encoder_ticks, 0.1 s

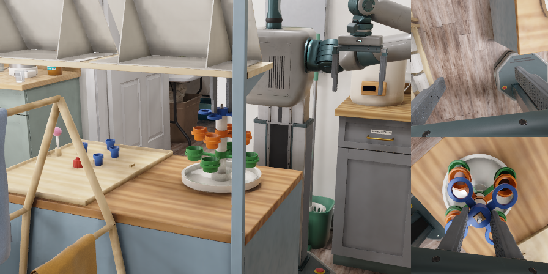R joints 113 12 -101 87 -68 85 26, 603 15 243, 0 0 -100, 72 -69 0, 39. L joints 123 72 -94 122 -66 108 -126, 427 401 303, 0 0 -100, 0 -100 0, 128. Torso joints 725. Base. Camera 2226 708 618, -88 -41 -26, -42 91 0
3331,2184,895,3038,1279,3018,2339,39,3448,2863,983,3432,1298,3273,609,128,725,0,0,2048

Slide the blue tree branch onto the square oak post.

3330,2182,894,3034,1279,3019,2337,54,3447,2862,983,3431,1297,3273,609,128,725,0,0,2048
